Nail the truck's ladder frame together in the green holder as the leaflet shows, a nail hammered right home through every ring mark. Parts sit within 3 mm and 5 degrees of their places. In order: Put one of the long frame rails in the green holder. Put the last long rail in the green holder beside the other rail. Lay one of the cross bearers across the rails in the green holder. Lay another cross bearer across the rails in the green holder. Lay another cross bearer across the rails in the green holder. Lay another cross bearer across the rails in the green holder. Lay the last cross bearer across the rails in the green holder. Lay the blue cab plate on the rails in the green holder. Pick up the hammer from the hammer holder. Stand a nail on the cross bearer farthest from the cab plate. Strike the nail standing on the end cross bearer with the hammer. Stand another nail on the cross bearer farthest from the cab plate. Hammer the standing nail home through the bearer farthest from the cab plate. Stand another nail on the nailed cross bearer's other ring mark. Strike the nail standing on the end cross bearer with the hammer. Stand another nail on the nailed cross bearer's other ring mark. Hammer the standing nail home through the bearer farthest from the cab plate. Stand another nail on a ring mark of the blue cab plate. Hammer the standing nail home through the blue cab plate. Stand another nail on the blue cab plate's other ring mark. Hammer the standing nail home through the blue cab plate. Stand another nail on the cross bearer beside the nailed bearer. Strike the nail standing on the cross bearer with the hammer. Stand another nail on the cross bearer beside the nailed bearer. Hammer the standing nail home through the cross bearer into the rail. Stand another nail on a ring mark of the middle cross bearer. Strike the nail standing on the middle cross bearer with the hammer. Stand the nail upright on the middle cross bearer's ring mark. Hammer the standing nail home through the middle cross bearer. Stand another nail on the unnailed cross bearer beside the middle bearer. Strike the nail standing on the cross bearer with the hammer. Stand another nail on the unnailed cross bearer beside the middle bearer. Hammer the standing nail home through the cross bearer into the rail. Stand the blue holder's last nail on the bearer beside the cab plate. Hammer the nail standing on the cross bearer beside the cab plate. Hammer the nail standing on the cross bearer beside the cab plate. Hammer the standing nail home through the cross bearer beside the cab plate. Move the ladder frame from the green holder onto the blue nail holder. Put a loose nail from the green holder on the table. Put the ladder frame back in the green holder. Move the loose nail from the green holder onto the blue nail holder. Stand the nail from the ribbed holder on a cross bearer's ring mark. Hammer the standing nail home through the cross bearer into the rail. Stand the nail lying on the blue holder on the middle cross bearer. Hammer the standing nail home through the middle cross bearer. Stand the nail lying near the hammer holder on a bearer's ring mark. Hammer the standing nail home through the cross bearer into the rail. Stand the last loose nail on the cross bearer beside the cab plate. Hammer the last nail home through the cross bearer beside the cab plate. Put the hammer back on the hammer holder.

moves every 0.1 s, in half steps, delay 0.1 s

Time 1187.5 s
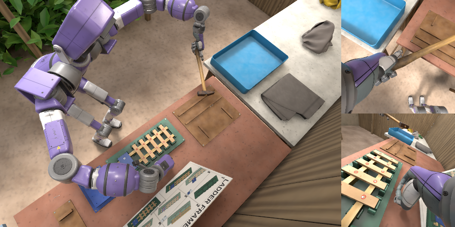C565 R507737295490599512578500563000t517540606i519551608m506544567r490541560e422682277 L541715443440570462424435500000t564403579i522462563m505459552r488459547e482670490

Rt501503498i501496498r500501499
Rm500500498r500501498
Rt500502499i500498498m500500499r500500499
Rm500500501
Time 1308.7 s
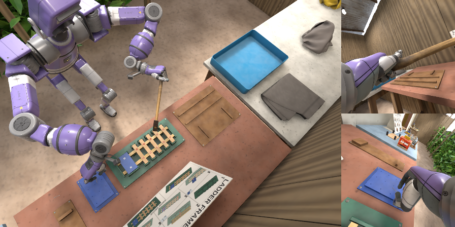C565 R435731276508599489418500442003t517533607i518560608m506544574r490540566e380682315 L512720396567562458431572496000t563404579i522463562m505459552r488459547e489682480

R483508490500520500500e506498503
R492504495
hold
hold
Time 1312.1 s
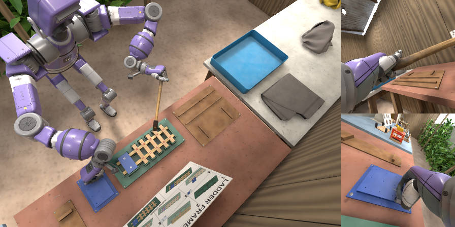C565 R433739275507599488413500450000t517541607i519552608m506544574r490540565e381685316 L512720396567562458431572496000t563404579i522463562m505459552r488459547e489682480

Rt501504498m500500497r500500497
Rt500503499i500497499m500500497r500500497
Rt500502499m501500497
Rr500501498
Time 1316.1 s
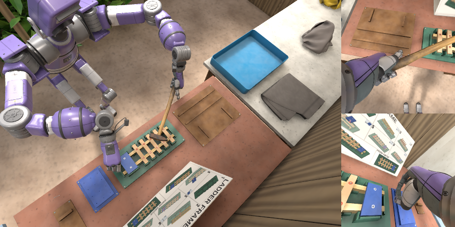C565 R460718287494594467537471412000t518540607i520551608m506544568r490541561e379669316 L511722388432573489427436525000t564404578i522462563m505459552r488459547e490670467

R523496509474462521500r500500499e508488503 L500494500496500500500
R525500509473460523500i500498498
R527500507475460523500
R523502509476462521500
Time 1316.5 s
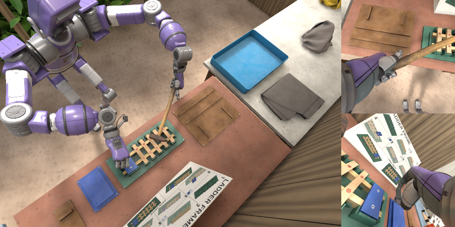C565 R465717288492584446565464433000t518540606i520551608m506544568r490541560e380667317 L511721388432573489427436525000t564404578i522462563m505459552r488459547e490669466

R523498509474462521500
R523498507474460521500i500497498
R523498507476460521500e500488502
R523498507475460523500
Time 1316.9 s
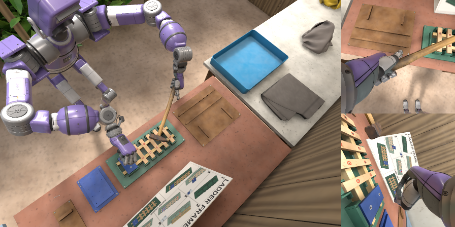C565 R471716289497571429587466463000t517540606i519551608m506544568r490541560e380666317 L511721388432573489427436525000t564404578i522462563m505459552r488459547e490669466

R523498507476462521500
R522500504476462521500
R522498504474460521500t501503498i501496498m500500499
R522498504474460521500t501504498m500500498r500501499
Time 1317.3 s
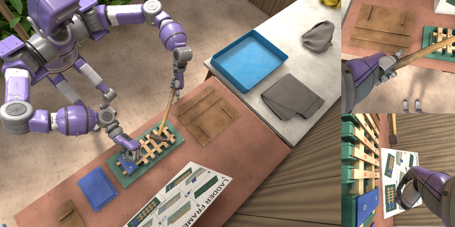C565 R476715290509556418598478496000t517540606i519551608m506544568r490541560e379664317 L511721388432573489427436525000t564404578i522462563m505459552r488459547e490669466

R520498504476462521500r500501498e492500497
R518498504478466520500m500501498e492500497
R514498502484474516500e496496500
R510498501489480511500t500503498e494502497
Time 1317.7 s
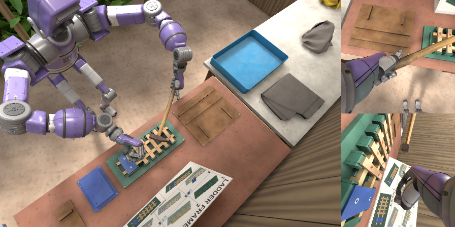C565 R481714290524543413597495525000t518540606i520551608m506544566r490542558e378663317 L511721388432573489427436525000t564404578i522462563m505459552r488459547e490669466

R506500503i500498498r500500501
R502500500m500499501r500499501
R500500500500500500500m500499502r500499502
R500500500
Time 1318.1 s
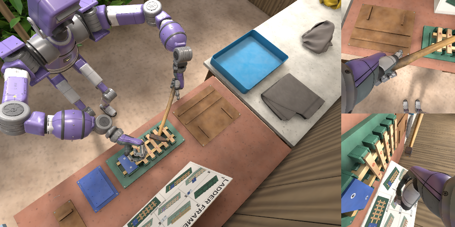C565 R482714290528541413595500531000t517540606i519551608m506544566r490542559e377664316 L511721388432573489427436525000t564404578i522462563m505459552r488459547e490669466

R500500504498498500500 L502500498
R502502520496492498500 L514506498494500501500
R504506537493486493500 L525512495
R506512555489478491500 L519510496494498499500
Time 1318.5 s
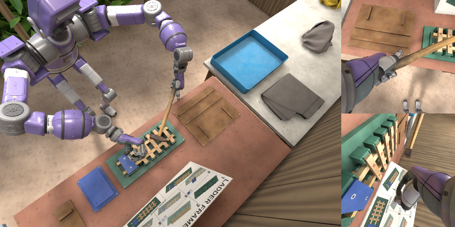C565 R483714293532539414594499535000t517540606i519551608m506544567r490541560e376666315 L513722388432572489428436526000t564404578i522462563m505459552r488459547e490671465

R507516567485474488500
R508514573483472488500 L500498500
R508514571485470488500i501497499m500500501e493536493
R511516568485470488500i501496498e496534496
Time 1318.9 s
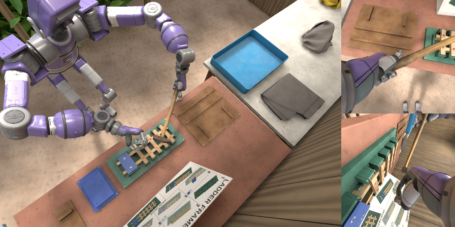C565 R485717308551526418585497552000t517540606i519551608m506544567r490541560e374674314 L515723387433573488427436525000t564404578i522462563m505459552r488459547e490671464

R513516562485474488500m500500499r500500499e508534501
R523522547491482491500e516534504
R531532530494488495500
R529534513t500502499i500497499m500500501
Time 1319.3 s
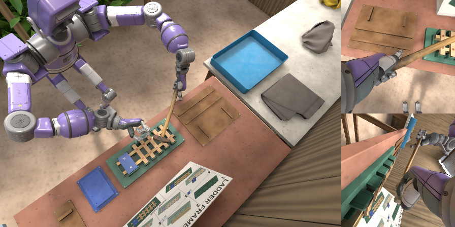C565 R489721320566516426575496566000t518540606i520551608m506544566r490541559e378681314 L515724387433573488427437525000t564404578i522462563m505459552r488459547e490671464

R522526504r500500501
R510516501
hold
hold
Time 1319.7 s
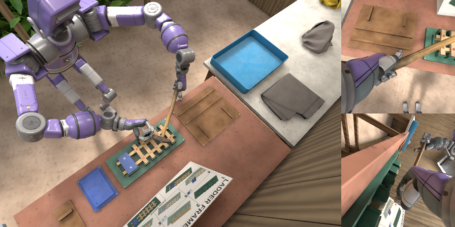C565 R493726321567515427574496567000t517540606i519551608m507544567r490541560e381685316 L515723387433573488427437525000t564404578i522462563m505459552r488459547e490671464

hold
R500504500
R500508500
R500510500
R500510500
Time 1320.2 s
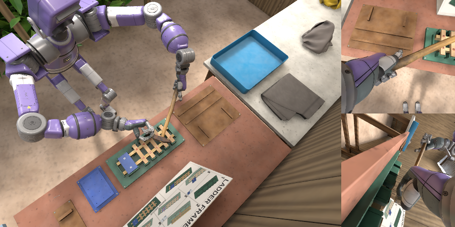C565 R493727321567515427574496567000t517540606i519551608m507544567r490541560e381686316 L515723387433573488427437525000t564404578i522462563m505459552r488459547e490671464

R500514500
R500514500
hold
hold
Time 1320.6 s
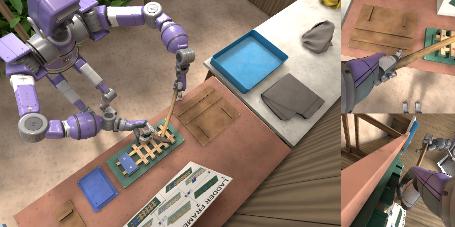C565 R494729321567515427574496567000t517540606i519551608m507544567r490541560e381687316 L515723387433573488427437525000t564404578i522462563m505459552r488459547e490671464

hold
R500500500
hold
hold
